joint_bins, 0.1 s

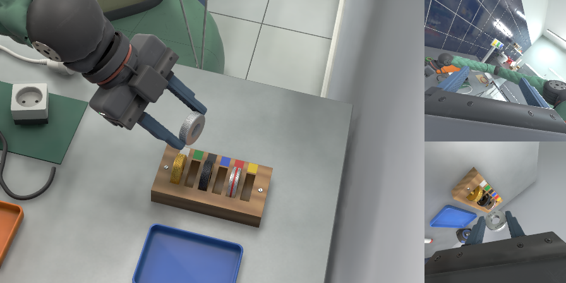R joints 39 50 -51 98 75 -48 6, 830 -245 126, 40 57 -72, -50 79 35, 44. L joints 28 9 -14 134 -92 78 6, 542 -35 545, -5 -100 -7, -90 1 43, 110. Torso joints 828. Camera 1326 -502 861, -50 31 -81, 44 90 7

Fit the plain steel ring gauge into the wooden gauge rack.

132 127 124 126 125 124 110 79 128 128 128 128 128 128 128 255 128
